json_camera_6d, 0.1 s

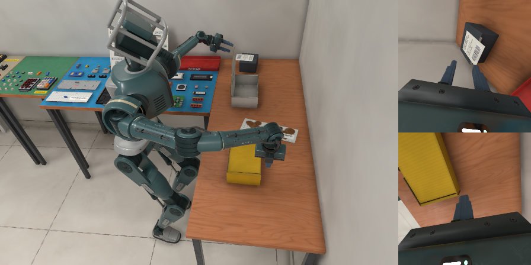R 282 129 1197, 11 61 79, 97 12 -23, 0. L 199 -550 1907, 93 25 26, -36 58 73, 38. Base. Camera 1099, -8 -71 -70
{"right": {"position": [0.282, 0.129, 1.197], "rotation": [0.234, -0.785, 0.574, 0.966, 0.118, -0.231], "gripper": 0.000}, "left": {"position": [0.199, -0.550, 1.907], "rotation": [-0.035, 0.777, -0.629, -0.364, 0.577, 0.732], "gripper": 0.038}, "base": [0.000, 0.000, 0.000]}

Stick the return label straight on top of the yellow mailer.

{"right": {"position": [0.282, 0.129, 1.197], "rotation": [0.234, -0.785, 0.573, 0.966, 0.118, -0.231], "gripper": 0.000}, "left": {"position": [0.202, -0.529, 1.936], "rotation": [-0.021, 0.766, -0.642, -0.304, 0.607, 0.734], "gripper": 0.038}, "base": [0.000, 0.000, 0.000]}
